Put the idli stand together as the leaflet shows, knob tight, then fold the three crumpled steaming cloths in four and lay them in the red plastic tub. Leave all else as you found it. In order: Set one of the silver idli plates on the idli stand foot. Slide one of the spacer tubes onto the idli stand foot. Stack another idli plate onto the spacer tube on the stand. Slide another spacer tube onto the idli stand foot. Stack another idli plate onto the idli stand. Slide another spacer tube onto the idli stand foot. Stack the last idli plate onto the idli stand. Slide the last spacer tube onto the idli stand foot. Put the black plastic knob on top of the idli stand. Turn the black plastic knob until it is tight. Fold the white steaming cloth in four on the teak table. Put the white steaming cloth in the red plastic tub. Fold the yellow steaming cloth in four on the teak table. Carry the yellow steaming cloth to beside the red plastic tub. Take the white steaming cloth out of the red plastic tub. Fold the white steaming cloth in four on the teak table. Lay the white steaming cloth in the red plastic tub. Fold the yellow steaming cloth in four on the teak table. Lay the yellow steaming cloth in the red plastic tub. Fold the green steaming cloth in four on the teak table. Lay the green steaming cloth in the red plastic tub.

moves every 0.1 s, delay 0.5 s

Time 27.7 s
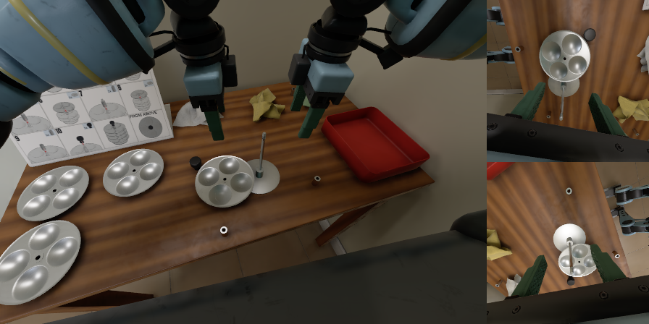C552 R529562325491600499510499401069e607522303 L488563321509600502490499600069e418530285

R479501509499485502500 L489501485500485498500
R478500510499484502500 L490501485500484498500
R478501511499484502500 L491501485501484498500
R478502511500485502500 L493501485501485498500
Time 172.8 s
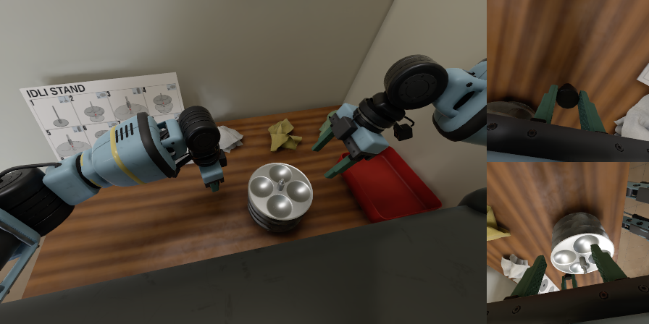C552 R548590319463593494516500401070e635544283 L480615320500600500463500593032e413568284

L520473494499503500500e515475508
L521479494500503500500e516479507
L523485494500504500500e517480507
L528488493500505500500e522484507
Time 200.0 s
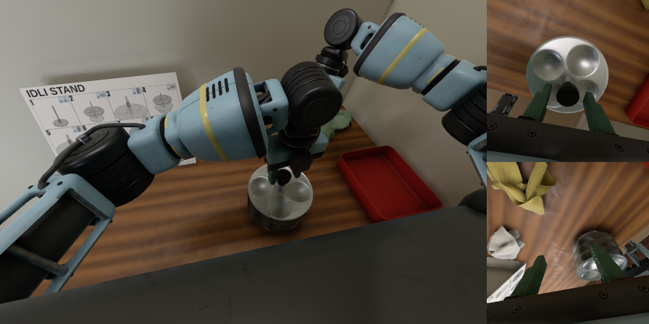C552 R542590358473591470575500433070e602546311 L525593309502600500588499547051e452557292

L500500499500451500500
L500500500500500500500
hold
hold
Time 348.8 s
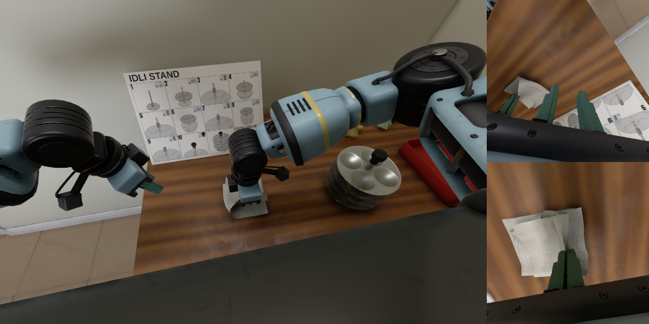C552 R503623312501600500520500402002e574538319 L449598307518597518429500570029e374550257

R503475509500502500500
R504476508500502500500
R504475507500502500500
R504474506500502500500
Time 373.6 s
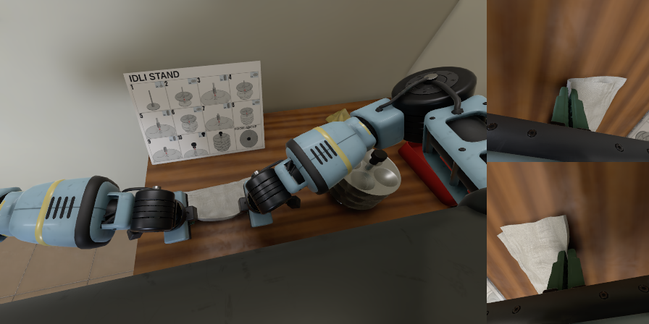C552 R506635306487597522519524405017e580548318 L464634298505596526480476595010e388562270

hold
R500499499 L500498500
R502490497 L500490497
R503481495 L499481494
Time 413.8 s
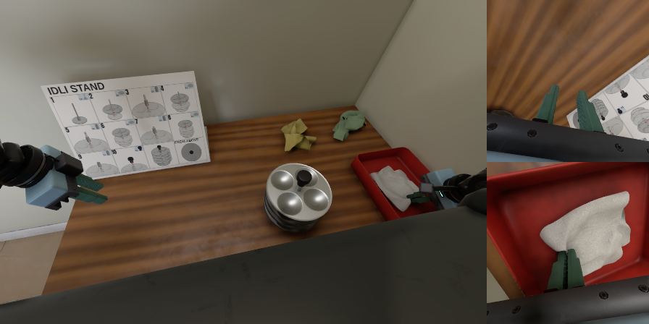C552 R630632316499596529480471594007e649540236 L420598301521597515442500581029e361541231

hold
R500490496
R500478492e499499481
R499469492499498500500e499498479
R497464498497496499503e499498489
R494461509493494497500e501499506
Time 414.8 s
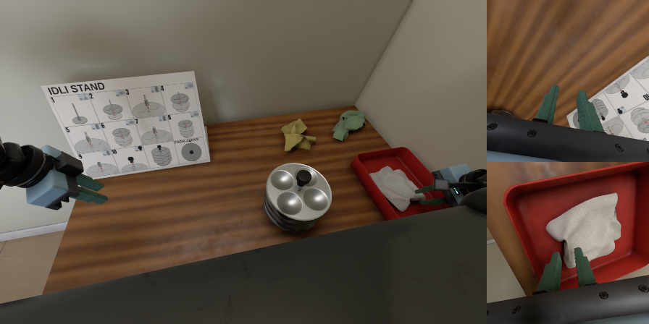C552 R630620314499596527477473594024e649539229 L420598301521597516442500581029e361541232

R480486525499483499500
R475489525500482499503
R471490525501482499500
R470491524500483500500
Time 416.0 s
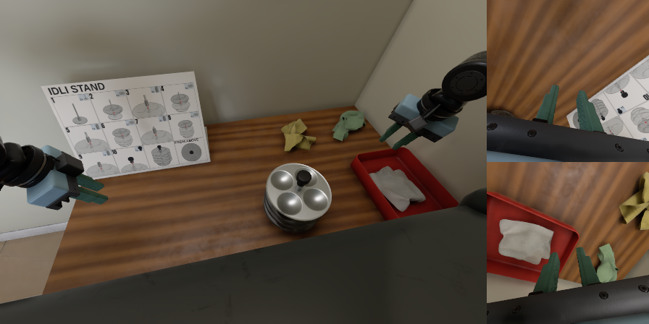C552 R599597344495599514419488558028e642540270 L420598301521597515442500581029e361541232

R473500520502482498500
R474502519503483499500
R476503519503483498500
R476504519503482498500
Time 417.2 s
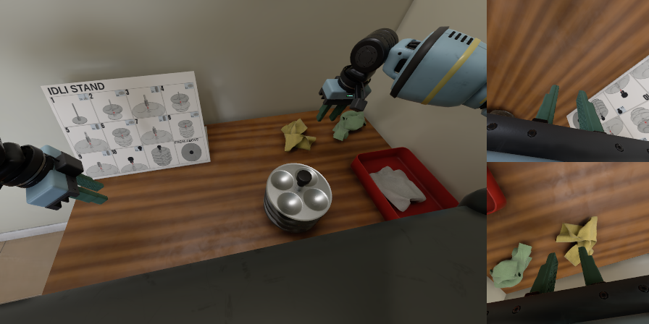C552 R562599370490598514403493478034e617542302 L420598301521597515442500581029e361541231

R490506506501493499500
R496503503501496500500
R499501501
R501500500500500500500
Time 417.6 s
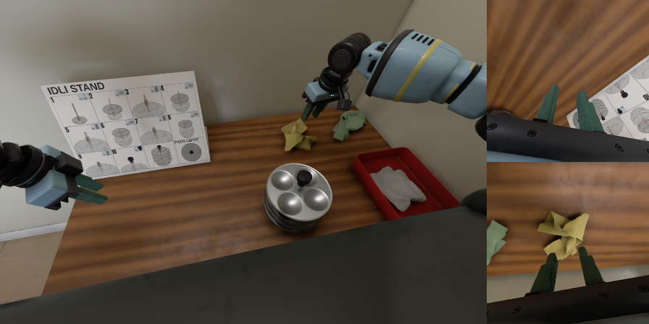C552 R553603376488598515411496455034e609543307 L420597301521597515442500581029e361541231

hold
R499500500
R498502500501503498500
R497505499503507495500
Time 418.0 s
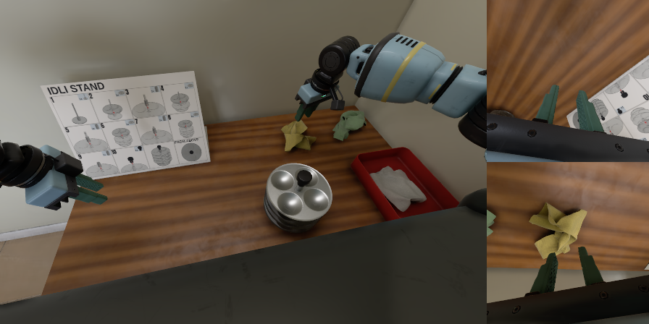C552 R550605377488598516414497449034e607544309 L420597301521597515442500581029e361541231

R495507499504509493500
R494508499504511492500
R494509499504512491500
R493509498505513491497
R493509498505513491497
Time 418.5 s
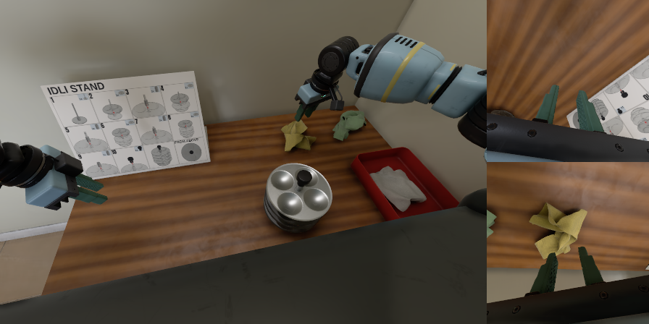C552 R550605377491598517412500452034e605544309 L420597301521597515442500581029e361541231

R494509498505513490500e480499508
R494509497505513490500
R493508497505513490500
R494509497505513490500
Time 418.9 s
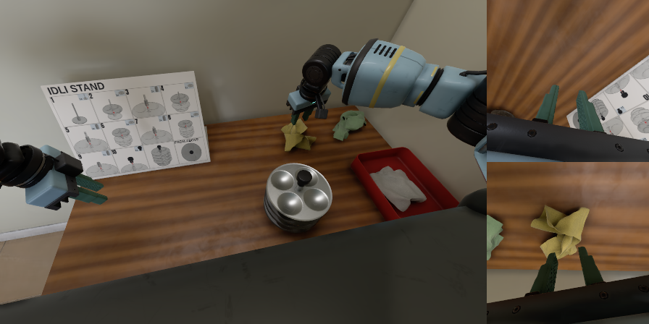C552 R547609377507597524406514468034e600545312 L420597301521597515442500581029e361541231

R493509497505513491500
R493509497505513491500
R493508497505513490497
R493508497505513490500
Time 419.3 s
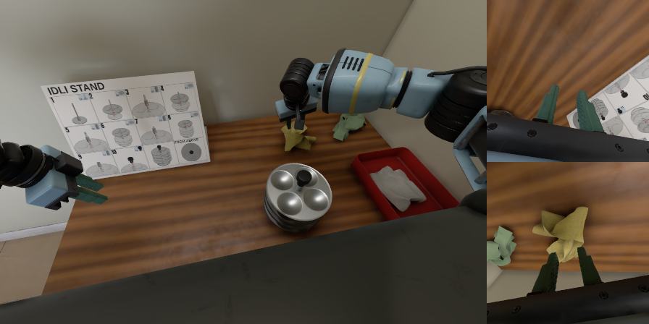C552 R544613376526592529405530489031e590546316 L420598301521597515442500581029e361541231

R493508496505513491500
R494507497505512492500
R495506497504510492500
R496505497503507494500
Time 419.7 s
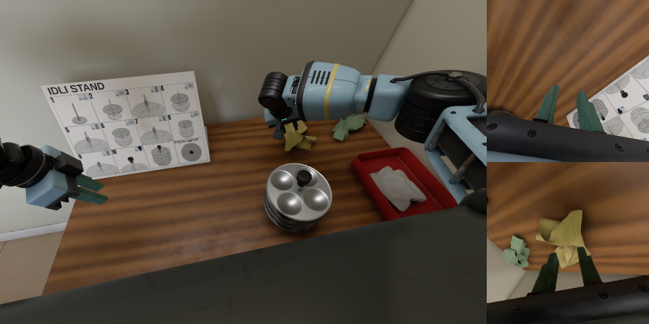C552 R541617374544585528411543511031e578549318 L420598301521597515442500581029e361541231

R496503498502505496500
R498502499501503498500
hold
hold
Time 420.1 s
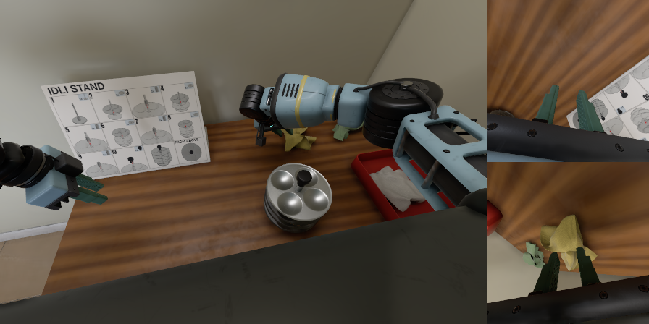C552 R539620373560576524421553530028e565554318 L420598301521597515442500581029e361541231

hold
R501502502
R502506503
R503509503
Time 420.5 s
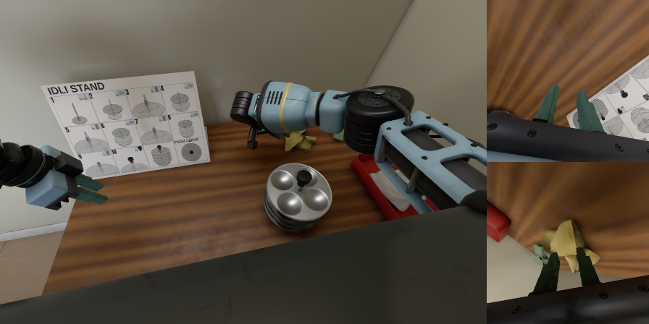C552 R537621372566572522426556537028e561555318 L420598301521597515442500581029e361541231

R505510504e498502500
R506511504
R506510503
R508509503
R509509503
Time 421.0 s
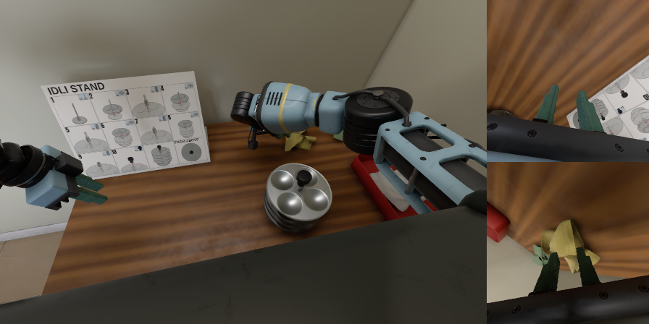C552 R538623373566572522426556537028e560557318 L420598301521597515442500581029e361541231

R507507502
R505504501
R503502501
hold
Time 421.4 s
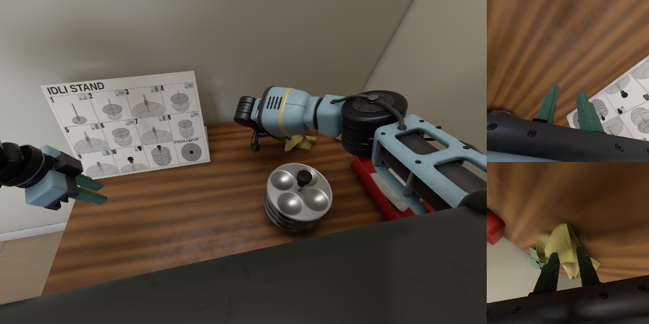C552 R540627374566572522426556537028e561558317 L420597301521597515442500581029e361541231

hold
hold
R499500500500500500490
R499501500500500500490
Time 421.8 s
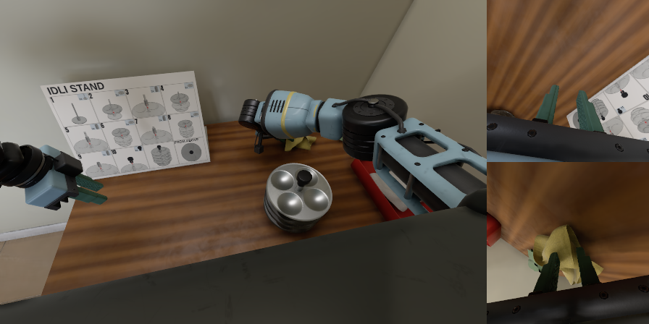C552 R543630375566572522426556537028e562559317 L420597301521597515442500581029e361541231

R500501501500500500489
R500501501
hold
hold
R500500500500500500494
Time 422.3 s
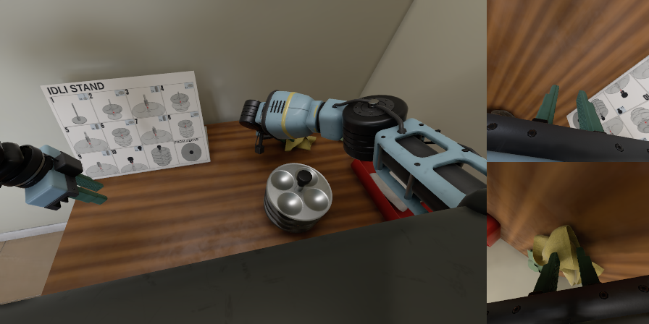C552 R543630375566572522426556537018e561559317 L420597301521597515442500581029e361541231

R500500500500500500494
R500500500500500500495
hold
hold
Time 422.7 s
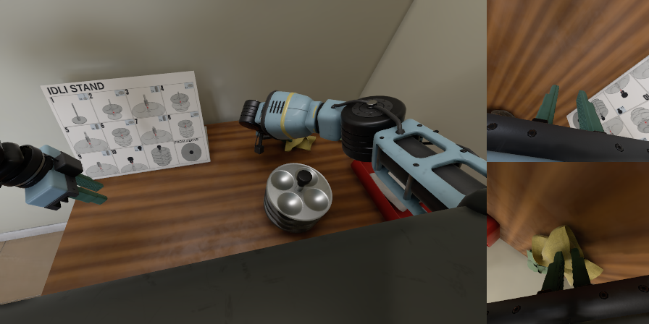C552 R543631375566572522426556537013e561560317 L420597301521597515442500581029e361541231

hold
R500497499500497502500
R500493498499494506500
R500488498498492509500
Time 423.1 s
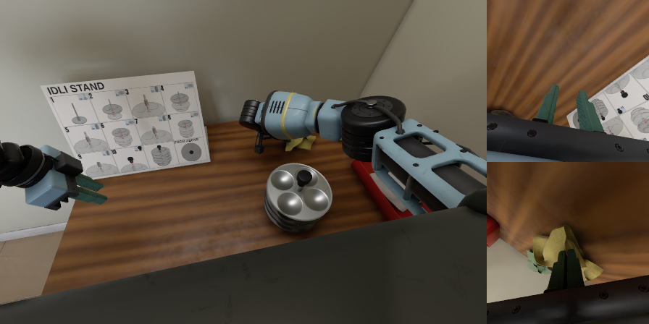C552 R543631375566572522426556537002e561560317 L420597301521597515442500581029e361541231

R500486497497490511500
R500485496496489511500
R499485496497489511500
R499485496497489511500e531485496
R499485496497490511500
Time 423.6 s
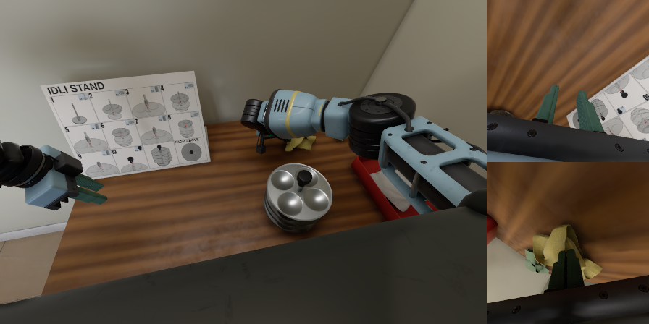C552 R543628375560576525421552532002e569556318 L420597301521597515442500581029e361541231

R499488497498492509500
R499492498498494506500
hold
hold
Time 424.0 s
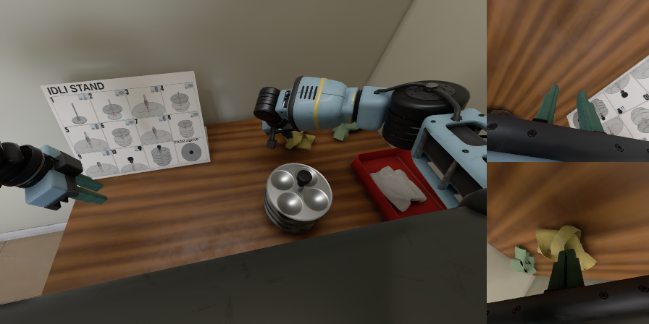C552 R543622373542586530409539515002e584550317 L420597301521597515442500581029e361541231

R500500500
hold
R500498500500500501500
R501491501498499503500
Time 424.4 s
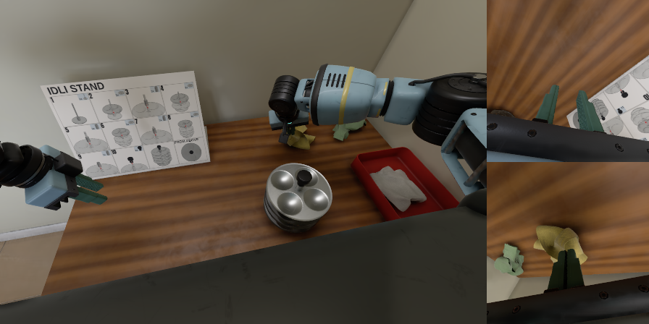C552 R543617372528591531404528503002e591547315 L420597301521597515442500581029e361541231

R503482503497497505500
R504473504496496506500
R503468502494495508500
R501464502493494509500
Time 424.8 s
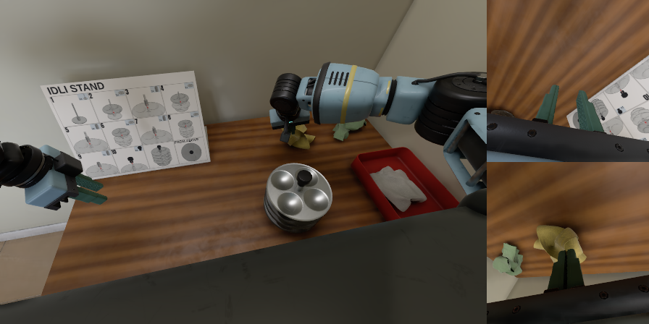C552 R543617372528591531404528503002e591547315 L420597301521597515442500581029e361541231

R500463501493494509500e509483496
R499461499495495508500
R497459498496496507500
R495460496496496505500
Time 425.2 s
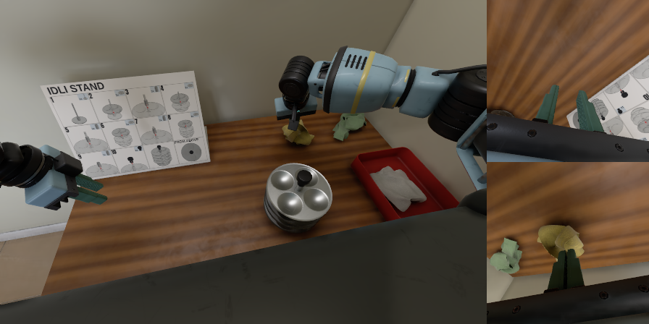C552 R544605373517595526402519496002e597543314 L420597301521597515442500581029e361541231

R493456494498497504500
R491458491498498503500
R489458490498498503500e497480499
R487461489498497504500
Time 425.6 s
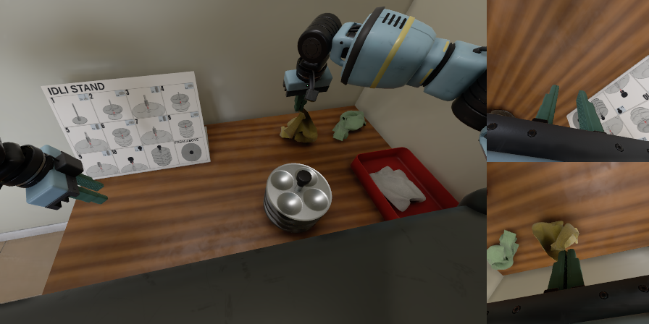C552 R543589373503598519401506487002e600536312 L420598301521597515442500581029e361541231

R486466488498497504500
R485472488498498503500
R483478488498499503500
R479482487498499503500
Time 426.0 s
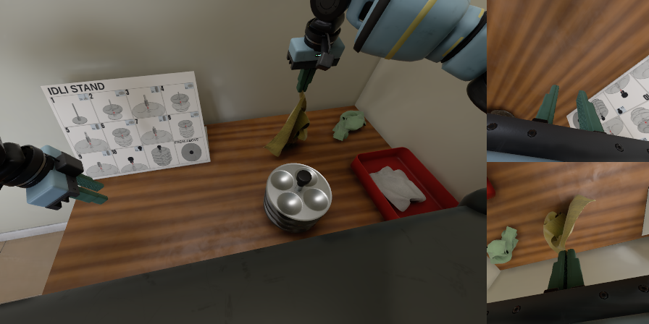C552 R539570370497599516401500483002e600528312 L420598301521597515442500581029e361541231

R476483486498499502500
R472485484498499502500
R468486482498500502500e483489503
R465489480497500503500e482490503
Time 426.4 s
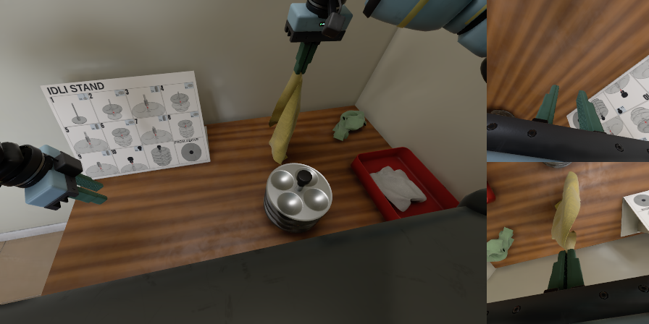C552 R533557364492599513402494480002e597523312 L420597301521597515442500581029e361541231

R462490479
R463493480498500502500
R467495482498500502500
R474498486
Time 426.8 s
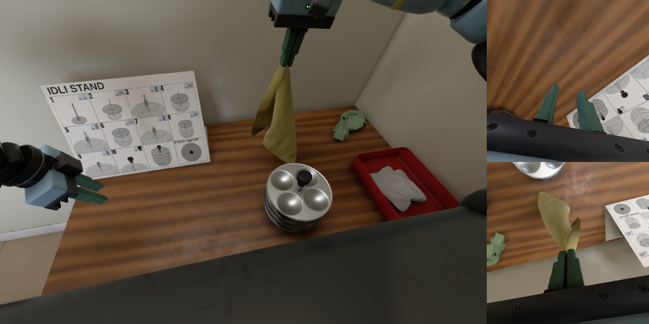C552 R521550357489599510403491479002e590520313 L420597301521597515442500581029e361541231

R481499490499499501500
R489500494
R497500498500500501500
R500500500
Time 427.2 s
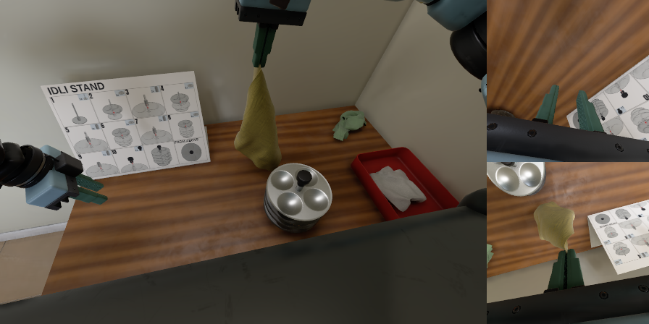C552 R505546348486599506403487480002e581517315 L420598301521597515442500581029e361541231

hold
hold
hold
hold
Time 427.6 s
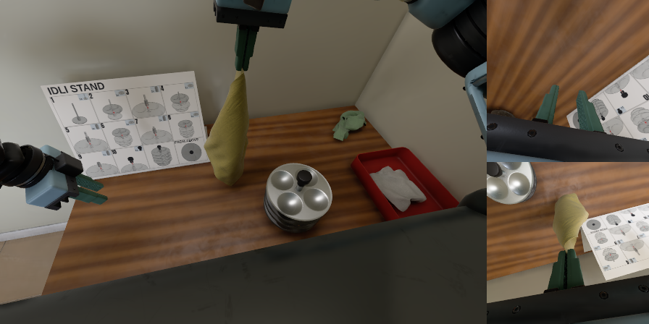C552 R500546345485599506403486479002e577517316 L420598301521597515442500581029e361541231

hold
hold
hold
hold
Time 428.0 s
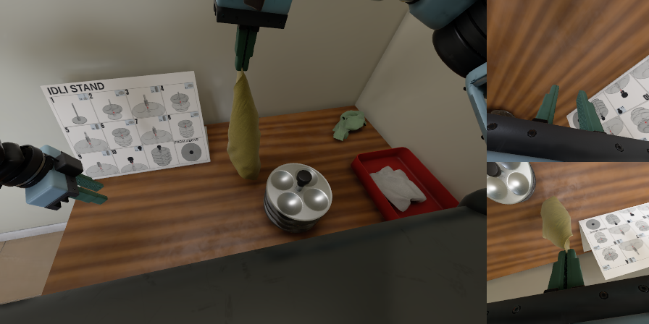C552 R500546345484599506403486479002e577517316 L420598301521597515442500581029e361541231

hold
hold
hold
hold
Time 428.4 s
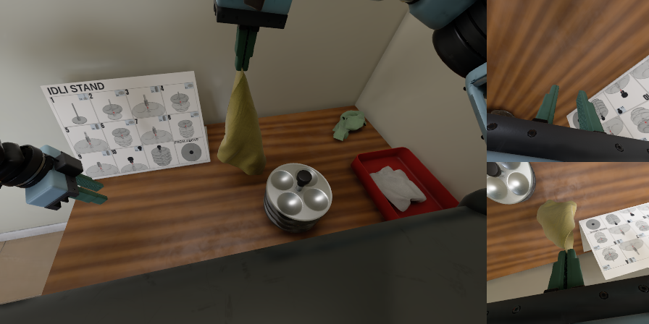C552 R500546345484599506403486479002e577517316 L420598301521597515442500581029e361541231

B500504500
B499509500
B498514500
B497519500
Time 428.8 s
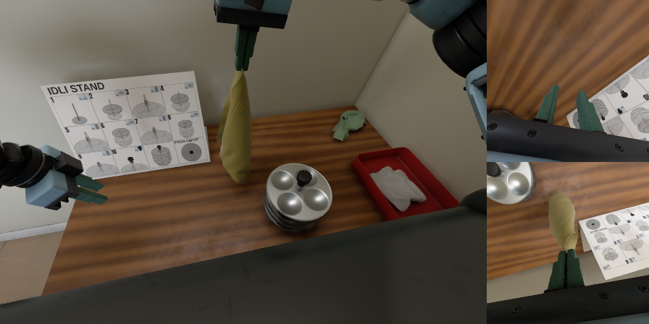C552 R500546345484599506403486479002e577517316 L420598301521597515442500581029e361541231

B497524500
B497527500
B496530500
B496533500
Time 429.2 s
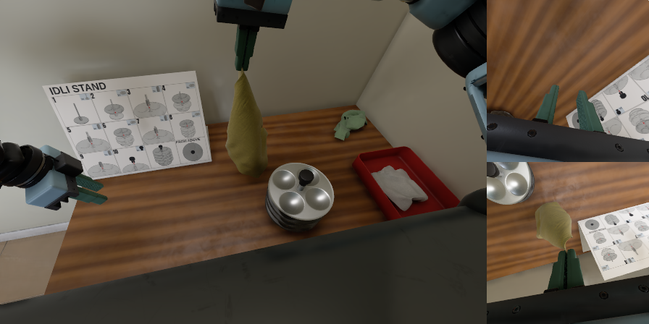C552 R500546345484599506403486479002e577517316 L420597301521597515441500581029e361541231

B496535500
B496536500
B495536500
B495535499
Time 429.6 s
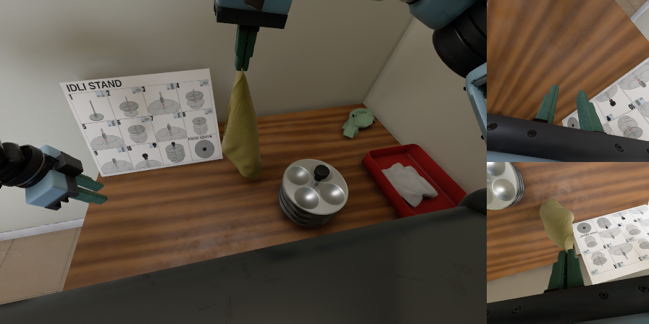C552 R500546345484599506403486479002e577517316 L420598301521597515442500581029e361541231

B496533499
B496531500
B497527500
B497524500
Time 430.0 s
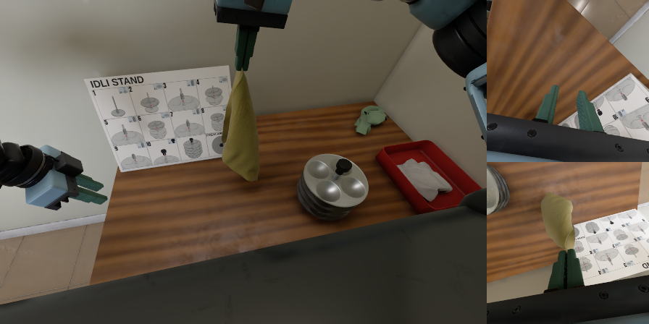C552 R500546345484599506403486479002e577517316 L420598301521597515442500581029e361541231

B497520500
B498515500
B499510500
hold
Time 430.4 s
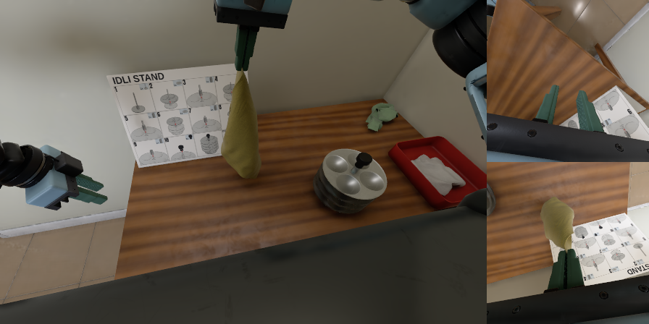C552 R500546345484599506403486479002e578517316 L420598301521597515442500581029e362541231

hold
hold
hold
hold
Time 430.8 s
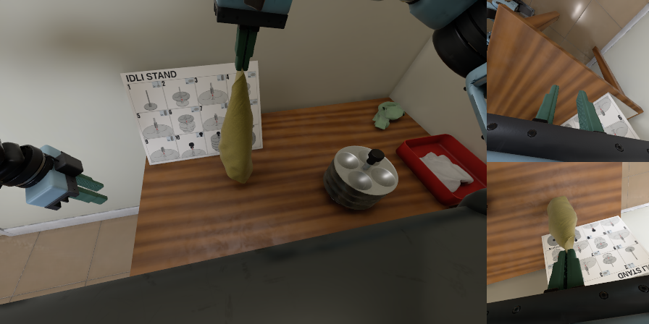C552 R500546345484599506403486479002e578517316 L420598301521597515442500581029e362541232

hold
hold
hold
hold
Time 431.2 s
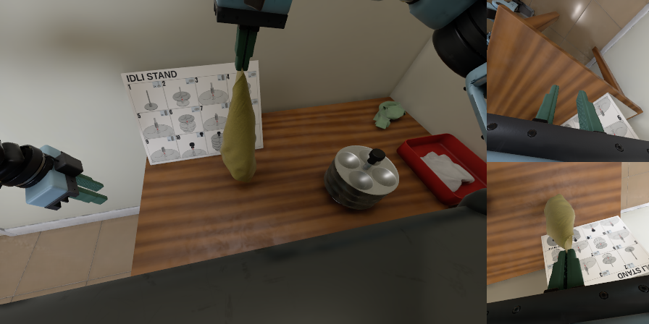C552 R500546345484599506403486479002e577517316 L420597301521597515442500581029e361541231

hold
hold
R501500500500497500500 L504500502501501498500
R501500499501494500500 L508500504502501496500
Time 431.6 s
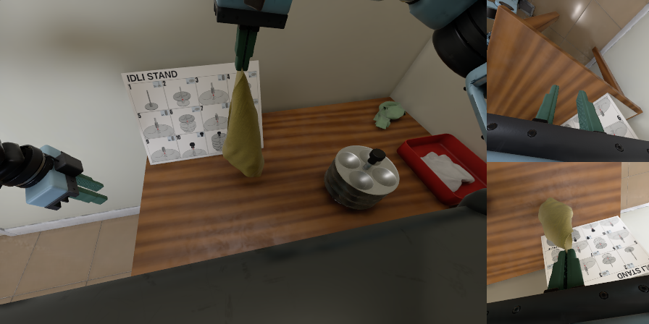C552 R500546345484599506403486479002e577517316 L420597301521597515442500581029e361541231

R501500498502491501500 L511500506502502495500
R501499498502489501500 L514499508503502494500
R502499499501488501500 L516499509504502494500
R501499498502487500500 L516499509504503493500
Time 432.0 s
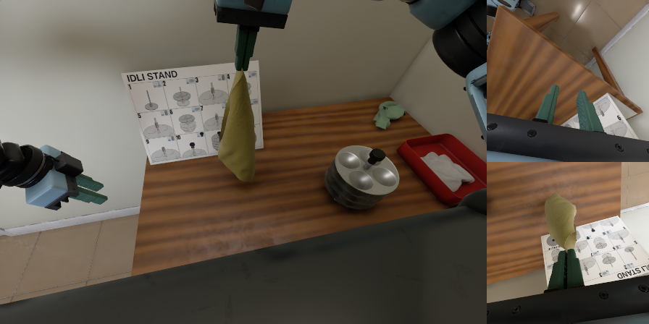C552 R500546345484599506404486477002e577517316 L420598301522596516442500581029e361541231

R501500497502487500500 L516499509503503493500
R501500497502487501500 L516499508503503493500
R502500498502487501500 L516499508504503493500
R502499498502487501500 L516499509504502492500
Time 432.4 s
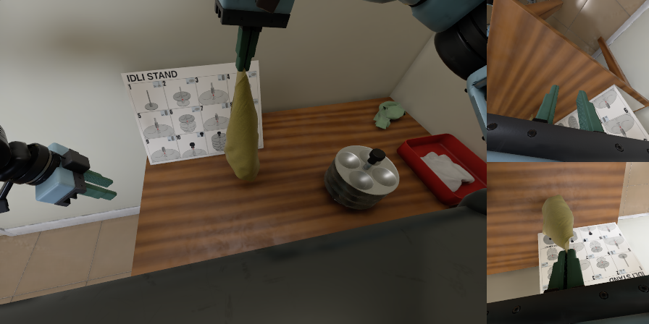C552 R500546344482598505409485462002e579518316 L426597304531593519444501583029e362542233

R502499498502488500500 L516499509504502492500
R501500498502488500500 L516499508504503493500
R501500498502487501500 L516499509504503493500
R502500498501487501500e504500499 L516499509503502493500e503502508
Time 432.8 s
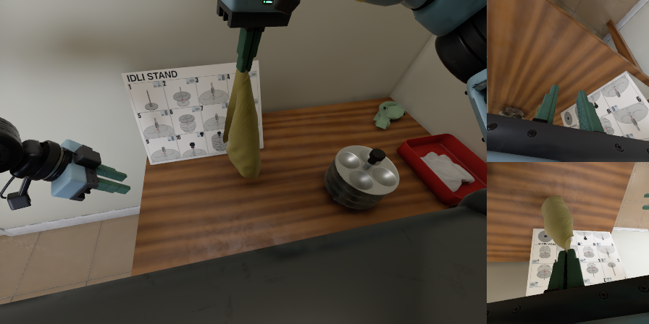C552 R501546343480598505418486444002e580520316 L433597308541588522449502586029e363544236

R502500497501487500500 L516499508503502493500
R501499497502487500500 L516498508504503493500
R501499498502487501500 L516499508504503493500
R502499498502487501500 L516499509504502492500
